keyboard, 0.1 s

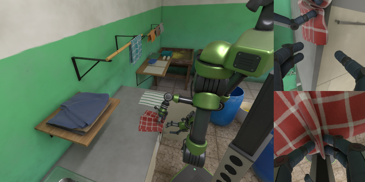R 166 905 861, -4 100 3, 62 0 79, 15, tips 0 -17 145, 12 15 146, -12 15 146. L 216 893 759, -85 46 24, 45 89 -13, 59, tips 0 38 145, 12 -37 146, -12 -37 147. Base. Camera 1838, -3 56 83, 100 5 0

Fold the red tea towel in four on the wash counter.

R> d6 r8 s1 z17 thumb 0 -7 0 index 0 7 0 middle 0 8 0 L> x1
